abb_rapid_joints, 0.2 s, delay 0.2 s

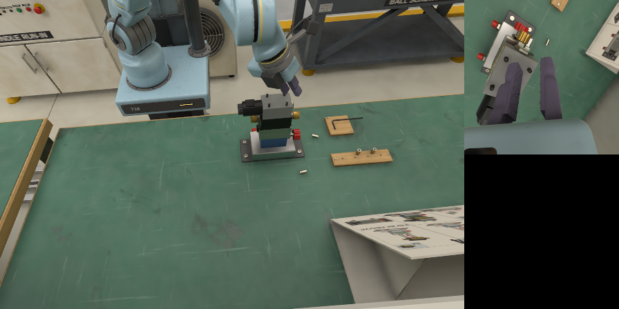R joints -50 25 -12 95 23 55 45, 438 428 239, 0 48 -88, 67 65 35, 22. Torso joints 473. Base. Camera 873 287 654, -56 -1 -83, 6 100 -5
MoveAbsJ [-50.5,25.3,-12.4,95.1,23.4,55.0,44.6], vmax, fine, tool0;
g_MoveTo 21.9;
Set_torso [472.7];
Set_base [0.0,0.0,0.0];

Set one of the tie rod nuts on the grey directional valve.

MoveAbsJ [-50.6,28.5,-6.3,86.6,1.0,63.7,16.8], vmax, fine, tool0;
Set_base [0.0,-0.1,0.0];
